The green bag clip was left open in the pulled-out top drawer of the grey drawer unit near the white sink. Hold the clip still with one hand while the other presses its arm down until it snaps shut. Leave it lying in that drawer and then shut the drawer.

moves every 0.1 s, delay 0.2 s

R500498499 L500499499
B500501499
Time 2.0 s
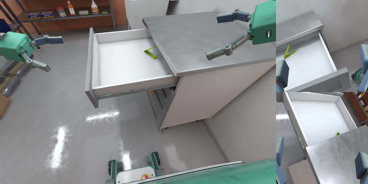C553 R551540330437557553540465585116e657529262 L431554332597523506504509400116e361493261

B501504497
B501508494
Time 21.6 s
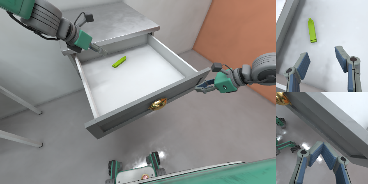C553 R565600330449580531553500585000e657539260 L455570362537578551580500441050e419469276

hold
hold
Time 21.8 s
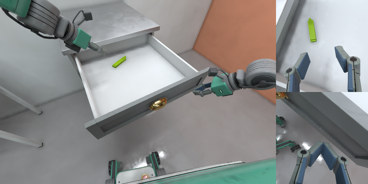C553 R565605330450581531552500585000e657536262 L455569361538578551580500441050e420467274

hold
hold
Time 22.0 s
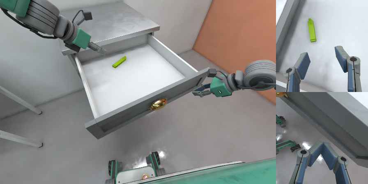C553 R565605330450581531552500585000e656536263 L455569361538578551580500441050e420467274

hold
R498498499
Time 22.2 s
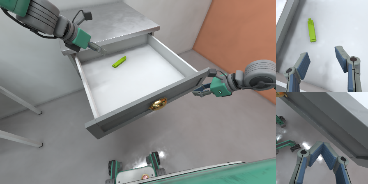C553 R565605330450581531552500585000e656536263 L455569361538578551580500441050e420467274

hold
hold
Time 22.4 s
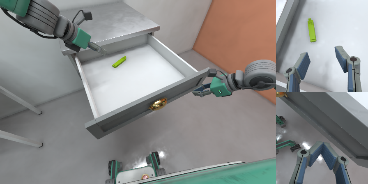C553 R565605330450581531552500585000e656535264 L455569361538578551580500441050e420467274

R499498499
hold
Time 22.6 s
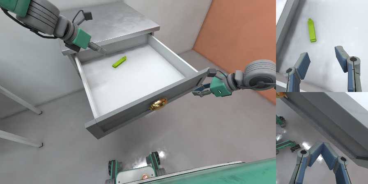C553 R565605330450581531552500585000e656535264 L455569361538578551580500441050e420467274

R499498501
R495498508
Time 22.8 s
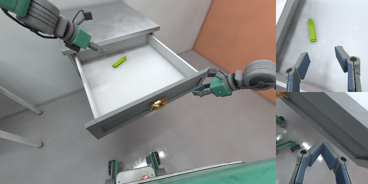C553 R565605330450581531552500585000e656535264 L455569361538578551580500441050e420467274

R490498515501502500500
R487498521501504500500e486477533
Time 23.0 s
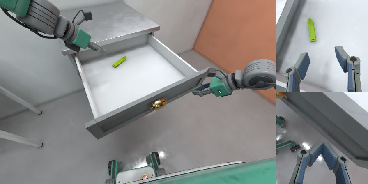C553 R565605331450581531552500585000e656535264 L455569361538578551580500441050e420467274

R485499524501506501500e482482535
R482498531502509503500e479486537
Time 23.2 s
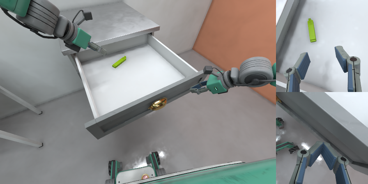C553 R563605335450581532554500584000e654530270 L455569361537578551580500441050e420467274

R479498537503511503500
R477498542503513503500
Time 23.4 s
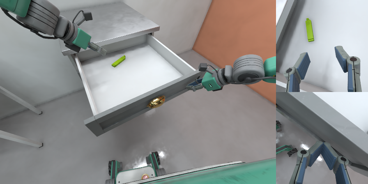C553 R560605340451580535558500582000e651526277 L455569361538578551580500441050e420467274

R475498545504514504500
R474498547504514504500
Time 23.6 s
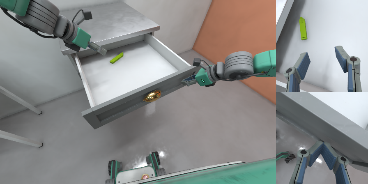C553 R554605350453578542567499575000e643523289 L455568361538578551580500441050e420467274

R474498547504514504500
R474498547504514504500
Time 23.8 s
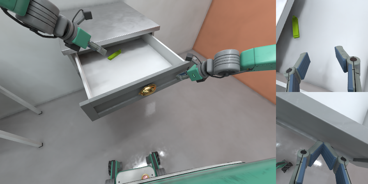C553 R548605360456575549574499567000e638525297 L455568361538578551580500441050e421467274

R474498547504513503500
R474497547504512503500
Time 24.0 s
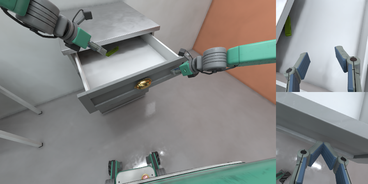C553 R543605370459572556580500560000e631527304 L455568361538578551580500441050e421467274

R474497546505511503500
R475498546505511503500
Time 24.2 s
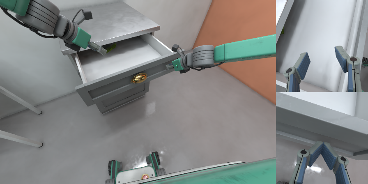C553 R538605380463570561585500552000e624529310 L455568361537578551580500441050e421467273

R475498546505510502500
R474498546505509502500
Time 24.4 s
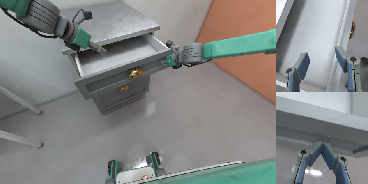C553 R532605390467567566589500545000e617532316 L455568361537578551580500441050e421467273

R474498546505508502500
R475498545505508502500
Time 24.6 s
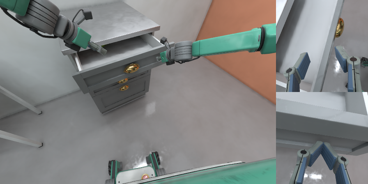C553 R528605397470565570592499540000e612533318 L455568361537578551580500441050e421467273

R476498543505507502500
R477498541504505501500
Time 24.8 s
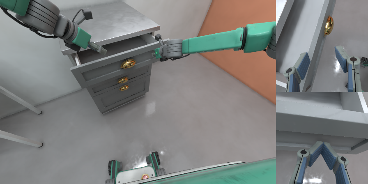C553 R522605410474561575594499533000e599537324 L455568361537578551580500441050e421467273

R479498537503503501500
R482498532
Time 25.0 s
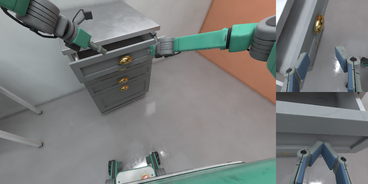C553 R517605419477559577596499529000e589539327 L455568360537578551580500441050e421467273

R484498528
R487498523501500500500
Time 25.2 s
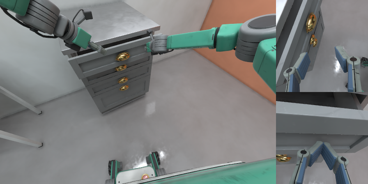C553 R514605424477558578596500528000e585540327 L455568360538578551580500441050e421467273

R489499519
R491499515
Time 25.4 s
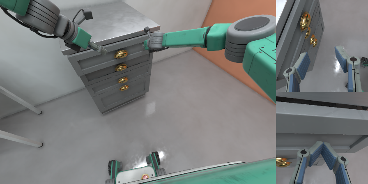C553 R510605432477557579596500528000e574542329 L456568360538578551580500441050e421467273

R492498512
R494498509
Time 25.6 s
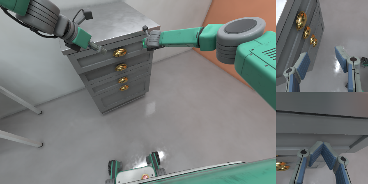C553 R508605435477557579596500528000e568544329 L456568360538578551580500441050e421467273

R495498506
R498498502
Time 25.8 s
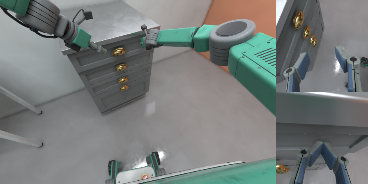C553 R507605438477557579596500528000e564545328 L456568360538578551580500441050e421467273

hold
hold
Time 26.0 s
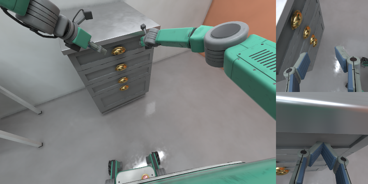C553 R506605439477557579596500528000e563545328 L456568360538578551580500441050e421466273

hold
hold
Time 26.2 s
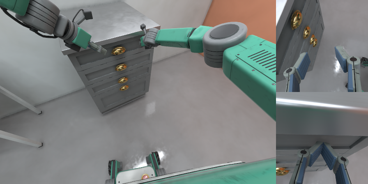C553 R506605439477557579596500528000e562546328 L456568360538578551580500441050e421466273

R500498497
R501498496
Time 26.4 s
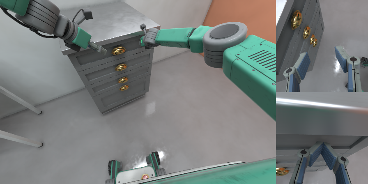C553 R506605439477557579596500528000e562546328 L456568360538578551580500441050e421466273

hold
R501498496
